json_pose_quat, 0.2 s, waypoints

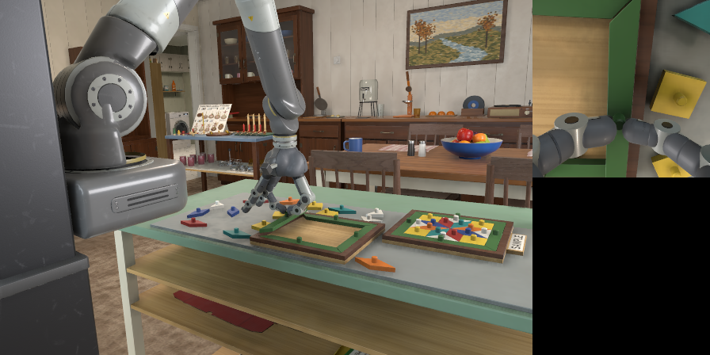R 538 4 60, 4 4 -100, -9 100 4, 4, tips 0 -16 158, 30 111 168, 0 11 160, -30 111 168. Base. Camera -268 -619 357, 75 64 -19, 64 -77 -4
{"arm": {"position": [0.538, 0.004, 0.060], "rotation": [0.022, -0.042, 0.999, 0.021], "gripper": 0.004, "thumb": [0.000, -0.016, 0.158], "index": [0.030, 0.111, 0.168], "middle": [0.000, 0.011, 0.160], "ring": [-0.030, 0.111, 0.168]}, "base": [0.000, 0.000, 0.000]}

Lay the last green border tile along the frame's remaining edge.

{"arm": {"position": [0.539, 0.003, 0.057], "rotation": [0.020, -0.042, 0.999, 0.015], "gripper": 0.000, "thumb": [0.000, -0.012, 0.155], "index": [0.030, 0.115, 0.165], "middle": [0.000, 0.004, 0.156], "ring": [-0.030, 0.116, 0.164]}}
